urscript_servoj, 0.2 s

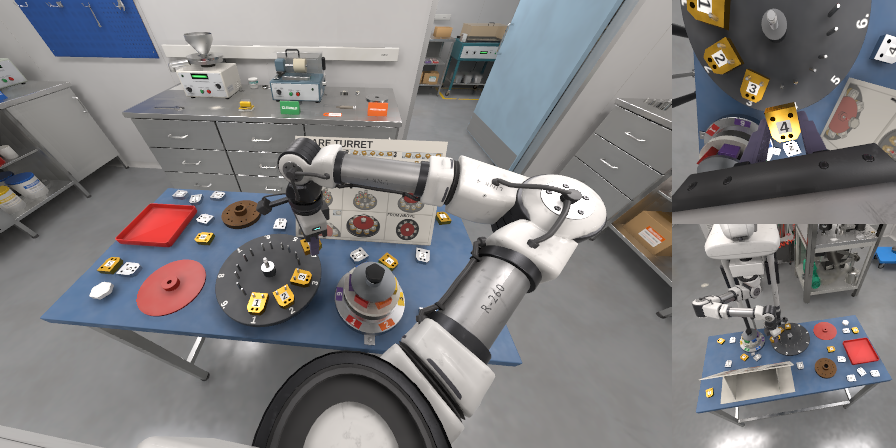R joints 47 105 -80 127 -71 89 -41, 590 122 118, -1 0 -100, 85 52 -1, 38. Torso joints 608. Base. Head 8 46. Camera 250 12 551, 69 10 -72, 14 -99 0
servoj([0.8165, 1.8410, -1.4010, 2.2090, -1.2443, 1.5462, -0.7112])
rq_move(167)
set_torso([0.608])
set_base([0.000, 0.000, 0.0000])
set_head([0.1431, 0.8025])

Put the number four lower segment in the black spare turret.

servoj([0.7416, 1.8266, -1.4572, 2.2031, -1.2972, 1.5067, -0.6777])
rq_move(190)
